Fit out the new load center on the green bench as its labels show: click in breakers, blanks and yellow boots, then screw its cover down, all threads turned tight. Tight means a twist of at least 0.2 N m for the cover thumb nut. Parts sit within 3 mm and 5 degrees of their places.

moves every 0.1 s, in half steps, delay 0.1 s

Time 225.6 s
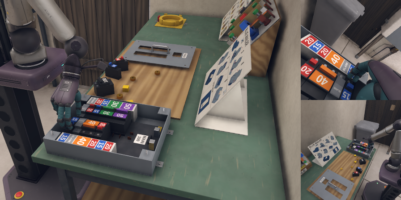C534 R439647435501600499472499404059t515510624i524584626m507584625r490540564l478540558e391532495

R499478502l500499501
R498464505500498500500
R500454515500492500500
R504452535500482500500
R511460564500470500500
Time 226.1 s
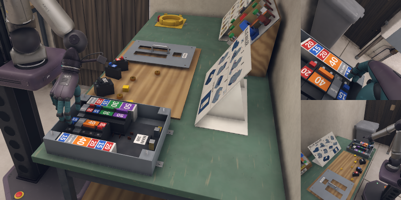C534 R439641436501600499474499403059t515510624i524584626m507584625r490540566l478539559e388531498

R516468592500460500500
R522478623500452500500
R526486645500448500500
R529490657500446500500
R530494662502446501500
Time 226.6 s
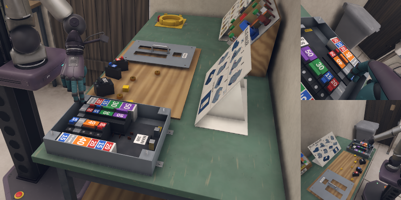C534 R444636459501600499506499400059t515510624i524584626m507584625r490540566l478539559e380526515

R531496664502446501500
R531498664502446501500
R531500664502446501500
R531500664502446501500
R531500664502444501500
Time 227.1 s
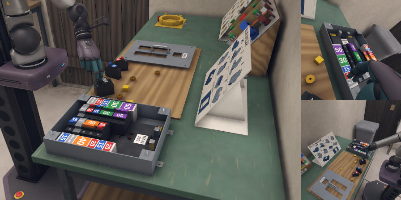C534 R451635495501600499544499410059t515510624i524584626m507584625r490540566l478539559e370526529

R531500662502444501500
R530500660502446501500
R530500651502448501500
R525500631502448501500
R520500605503454499500
